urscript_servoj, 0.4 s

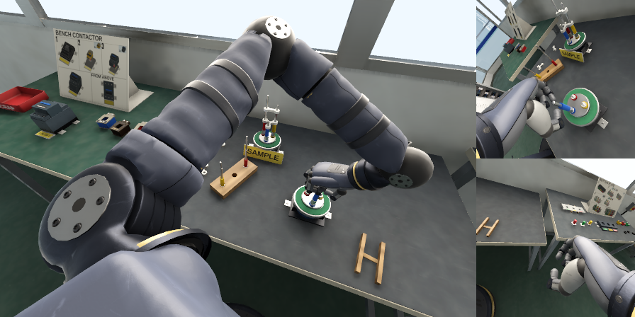R joints 26 132 -48 131 135 -19 -6, 360 -398 242, 0 25 -97, 100 0 0, 11, tips 17 28 106, 18 66 108, 6 43 74, -10 40 66, -21 39 59. L joints 108 18 -122 101 99 -99 172, 469 155 145, -1 0 -100, 12 -99 0, 8, tips 18 -31 107, 18 -64 108, 6 -43 74, -10 -40 66, -21 -39 60. Torso joints 675. Base. Head 50 47. Camera 103 63 606, 44 52 -73, 76 -65 0
servoj([0.4468, 2.2994, -0.8332, 2.2801, 2.3536, -0.3341, -0.1074]) # right
rq_move(226) # right
set_thumb([0.017, 0.028, 0.106]) # right
set_index([0.018, 0.066, 0.108]) # right
set_middle([0.006, 0.043, 0.074]) # right
set_ring([-0.010, 0.040, 0.066]) # right
set_little([-0.021, 0.039, 0.059]) # right
servoj([1.8801, 0.3083, -2.1279, 1.7587, 1.7296, -1.7220, 3.0085]) # left
rq_move(235) # left
set_thumb([0.018, -0.031, 0.107]) # left
set_index([0.018, -0.064, 0.108]) # left
set_middle([0.006, -0.043, 0.074]) # left
set_ring([-0.010, -0.040, 0.066]) # left
set_little([-0.021, -0.039, 0.060]) # left
set_torso([0.675])
set_base([0.000, 0.000, 0.0000])
set_head([0.8650, 0.8179])

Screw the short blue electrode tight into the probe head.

servoj([0.4482, 2.2987, -0.8335, 2.2787, 2.3542, -0.3362, -0.1080]) # right
set_thumb([0.017, 0.029, 0.106]) # right
set_ring([-0.010, 0.040, 0.065]) # right
servoj([1.9857, 0.2465, -2.2622, 1.7463, 1.8403, -1.6045, 3.0038]) # left
rq_move(233) # left
set_thumb([0.017, -0.030, 0.107]) # left
set_middle([0.006, -0.044, 0.074]) # left
set_little([-0.021, -0.039, 0.059]) # left
set_base([0.000, 0.000, -0.0002])
